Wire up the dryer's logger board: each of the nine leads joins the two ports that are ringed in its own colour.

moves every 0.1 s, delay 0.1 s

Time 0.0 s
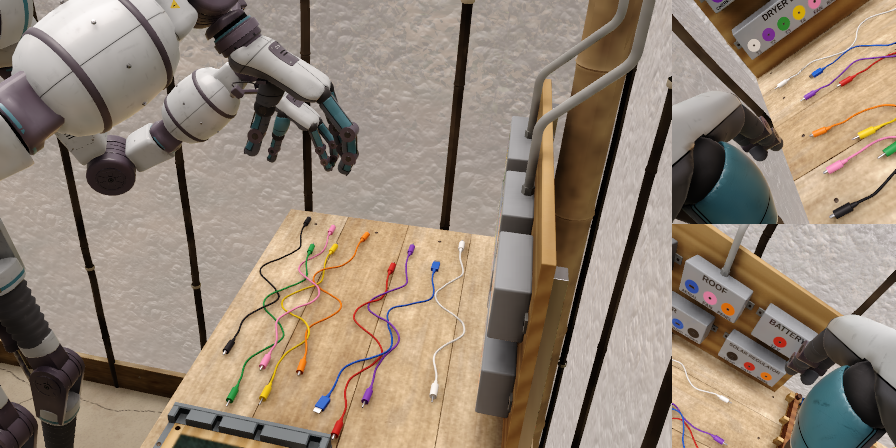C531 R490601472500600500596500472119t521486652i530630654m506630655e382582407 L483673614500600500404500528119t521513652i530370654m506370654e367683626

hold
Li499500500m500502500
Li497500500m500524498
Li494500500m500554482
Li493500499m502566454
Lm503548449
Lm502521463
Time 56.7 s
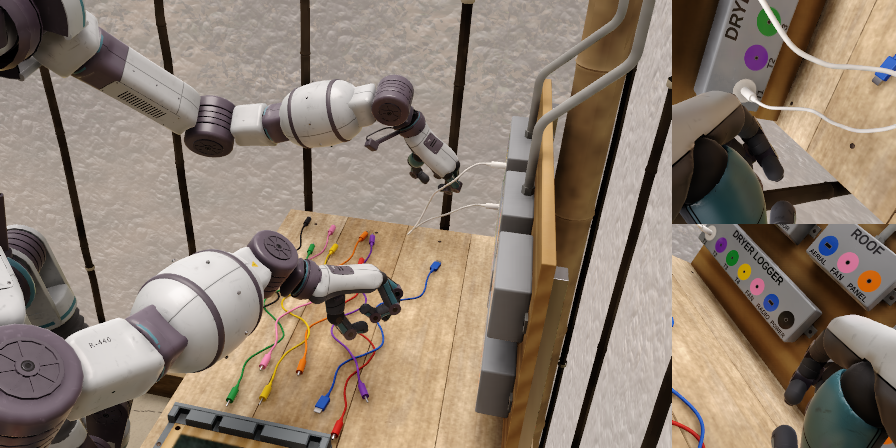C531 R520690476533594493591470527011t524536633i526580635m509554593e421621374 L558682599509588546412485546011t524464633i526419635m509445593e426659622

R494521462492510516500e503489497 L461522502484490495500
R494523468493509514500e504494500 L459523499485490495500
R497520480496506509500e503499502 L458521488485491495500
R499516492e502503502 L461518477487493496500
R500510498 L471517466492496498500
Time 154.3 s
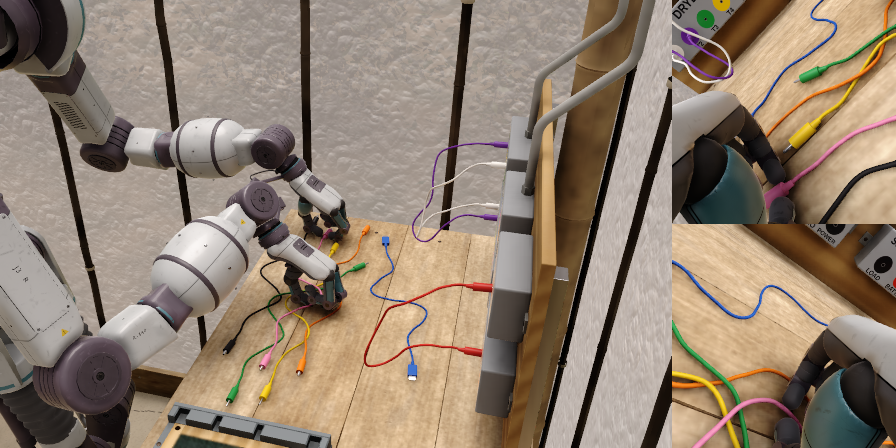C531 R494714525504600491591493458001t524543633i527573635m509555593e406682445 L499713592512599510410507543003t524460633i527426635m509446593e364673637

Ri500495500 Lt500497500i500504500
Rt500503500i500495500 Lt500496500i500504500
Rt500503500i500496500 Li500499500
Rt500503501i500496501 Lt501498499i501502499
Rt500503501 Lt501493497i501507497m500500497
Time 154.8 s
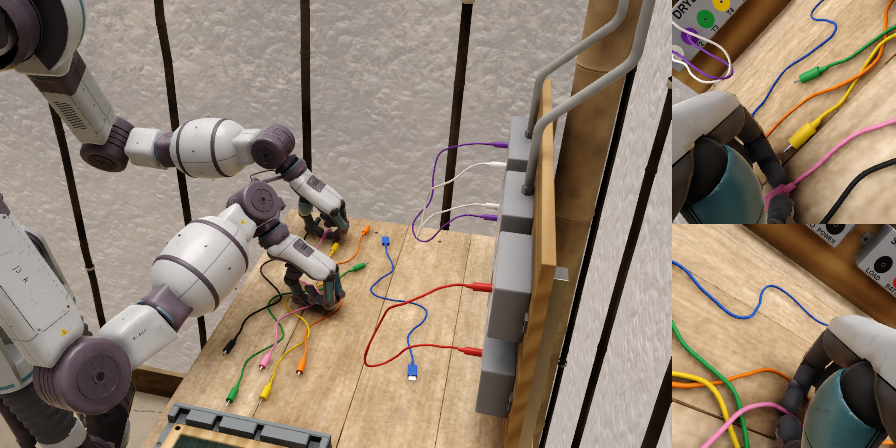C531 R493714525504600491591493458000t524546633i527568635m509555593e406682445 L499713592512599510410507543000t524457633i527428634m509446593e363673637

R500504500t500504501i500496501 L501502500t502489495i502512495m500501496
R500500500t500504500i500496500 L501497500
R499494500t500501499i500499500 L501491500t502489495i502511495m500500496
R499486499t501506497i501494497m500500498 L501484500m500500496
R500479499t502511494i502489494m500499496 L501479500t502491496i502509495m500500496
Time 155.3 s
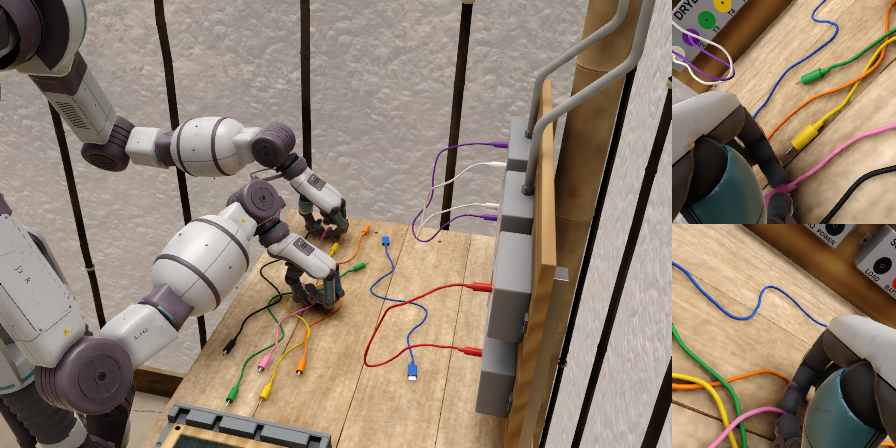C531 R493712525503600491591493458000t524547634i528567636m509555593e406682445 L499710592512599510410507543000t524456632i527430635m509446587e364673638

R500478499t502514493i502487493 L500479500t501495498i501506497m500500496
R500482500m500500496 L500482500i501505498m500500496
R500488500m500500496e506496500 L500488500m500500496
Rt500512494i495492495m500500496 L500495500t501495498m500499497
R500500500m500500496 Lm500499498
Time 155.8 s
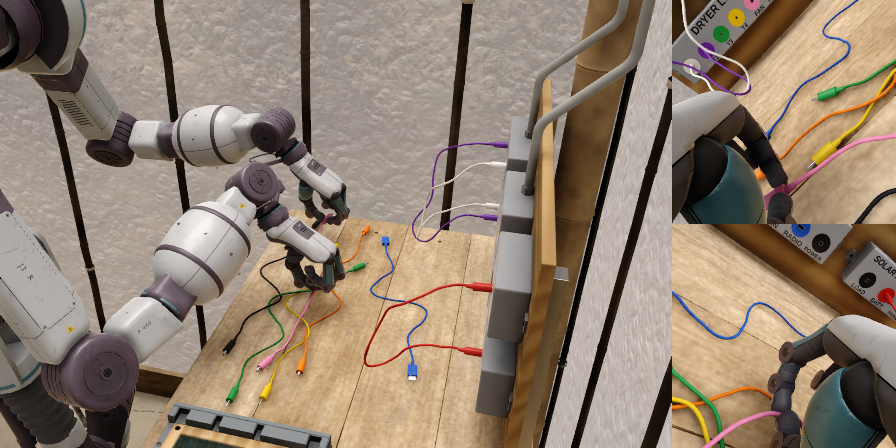C531 R494704525504600491591493458000t525550633i533563634m509554586e409680446 L499702592512599510410507543000t524456633i527430635m509446581e366671640

Ri497491494m500500496
Ri502489493m500500496 Lm500499499
Rm500500496
Rm500501497
hold
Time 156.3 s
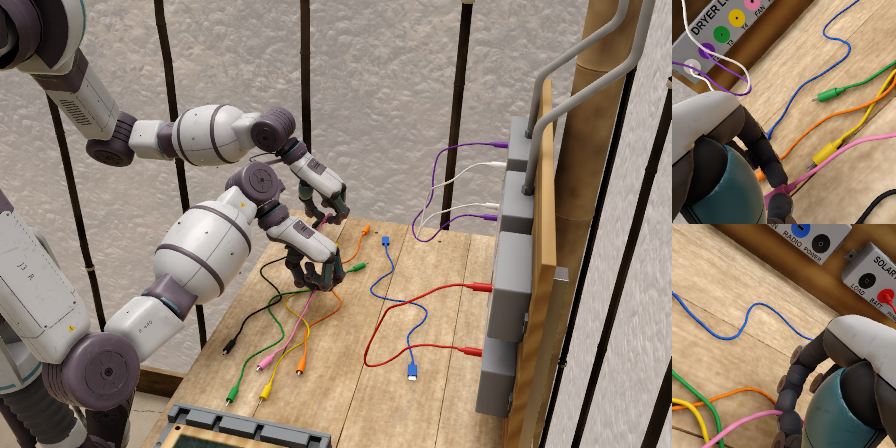C531 R494704525503600491591493458000t524551632i532564635m509555580e409680446 L499702592512599510410507543000t524456633i527430635m509444579e366671640

R498496499500500498500m500501499 L499496499499500498500
R495487496498501494500 L499486498498501494500
R493479493497501489500 L498478497498501491500
R492476492497500488500 L497475496497501490500
R493476492497500488500e501497485 L497476495497501490500
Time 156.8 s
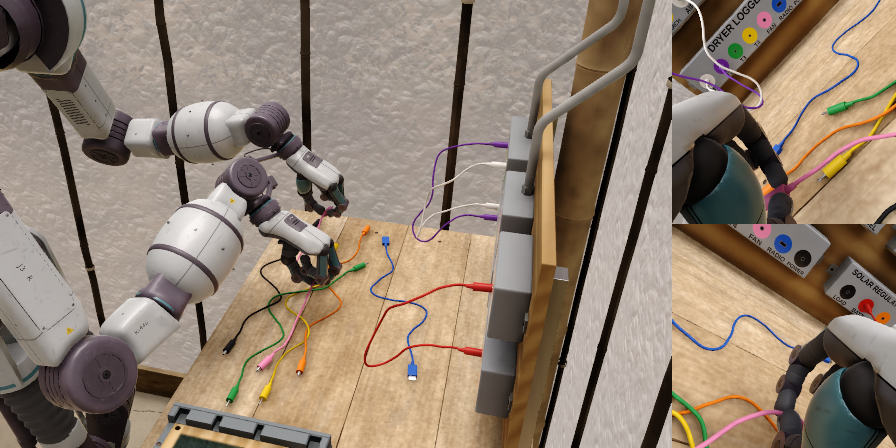C531 R492697522515598488589481458000t524551632i532564635m509556579e408680442 L499695591522597507412517543000t524456633i527430635m509444579e362671641

R494477491496500488500 L498476495498501490500
R495478491496500489500 L499478494498501490500i501506497e487503496
R495478491497500489500e489504495 L499478494498502490500e487503496
R495474489497500488500e478510501 L498477492497502490500t501494498
R493466485496500485500e466515504 L497471490497502487500
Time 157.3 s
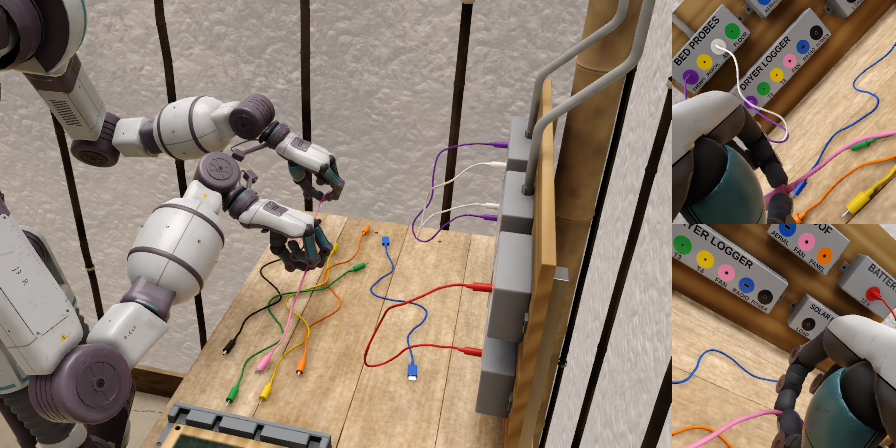C531 R490684517535592483583461460000t524551632i532564635m509556579e404681438 L499682587539592502417534545000t524456633i527430635m509444579e355672640

R493458481495500482500e460516503 L497467486497504485500
R493454477494499481500e465512496 L500466482498505484500t501493497i501507497
R495453474493498482500 L505468478498506485500t501494497i501506497m500500499
R498456472492497483500 L510473474498507486500t501493497i501507497
R501464472492496487500 L515479472499507489500t501492497i501508496
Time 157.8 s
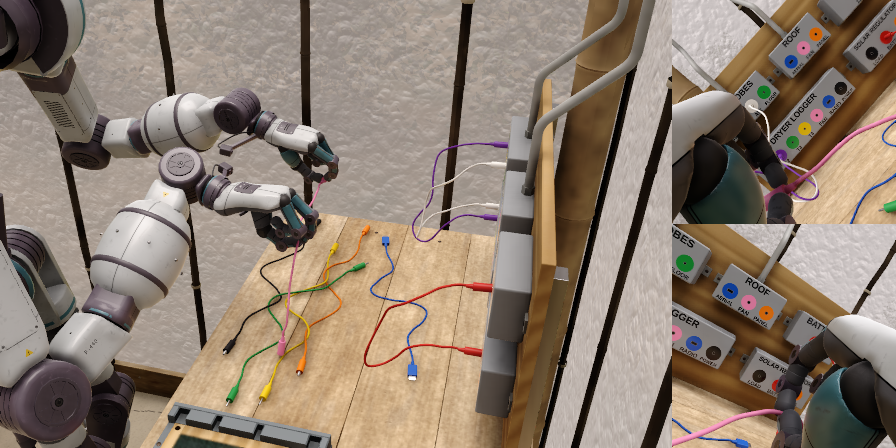C531 R488661506560576476569435467000t524551632i532564635m509556579e393684432 L501665578561579494433555549000t524456633i527430635m509444578e352673638

R502478472493495492500e501485459 L517489471499505494500t502491496i502509495
R504490472495495497500e498484459 L517495471498503498500t502490496i502510495
R506497471496495500500e496483459 L517499470t501493497i501507496
R509500469496495501500e495483460 L519500469499501500500t501495498i501505497
R512502468495495501500e496480459 L521502469499501501500
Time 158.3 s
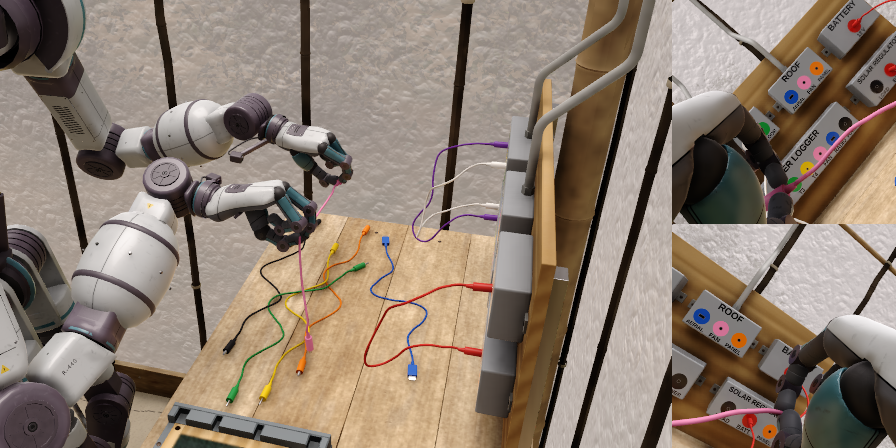C531 R491655492567570475567428480000t524551632i532564635m509556579e392676412 L510662563564576489438560551000t524456633i527430635m509444578e364678630

R516503468495495501500e497478459 L523501469499501501500
R520502468495495501500e498474459 L525500468499501501500i501506497
R522505467495494501500e497473459 L526503467499501501500
R524504466495494501500e497471459 L527503466499501501500
R520505472496494501500 L523503472t501493497i501507497
